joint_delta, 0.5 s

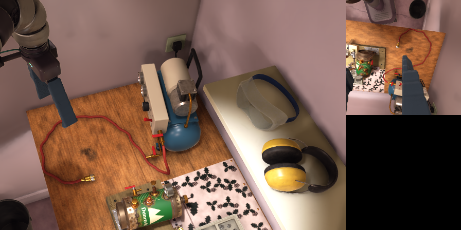R joints -35 7 -1 18 2 29 36, 421 291 522, 0 0 -100, 0 100 0, 116. Torso joints 429. Camera 178 -376 1443, 43 37 -82, 76 -63 12

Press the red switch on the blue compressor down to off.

R506507500495486499476475
